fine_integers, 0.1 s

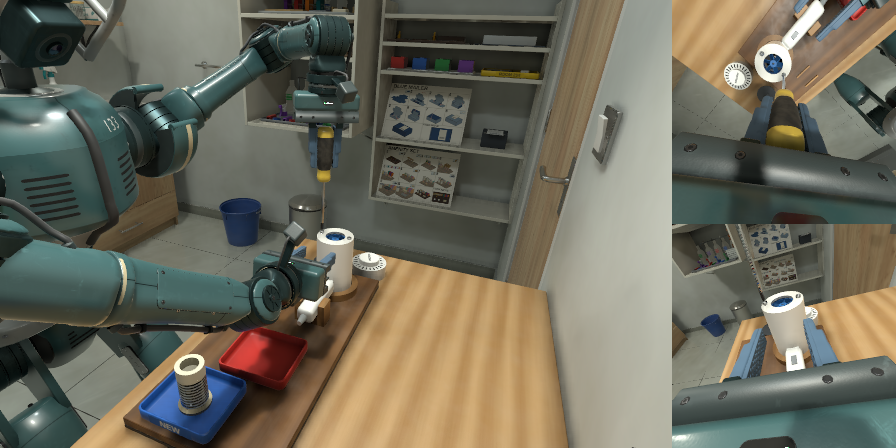R 439 158 153, -1 99 -17, 100 1 -1, 46. L 408 259 297, -1 -1 -100, -85 -53 1, 29. Base. Camera 691 -402 508, -32 84 -43, 93 37 3
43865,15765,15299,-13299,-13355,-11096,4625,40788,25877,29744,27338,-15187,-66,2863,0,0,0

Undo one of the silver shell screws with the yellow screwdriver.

43855,15774,15292,-13298,-13356,-11093,4625,40795,25869,30044,27558,-14840,-192,1795,-13,-7,0
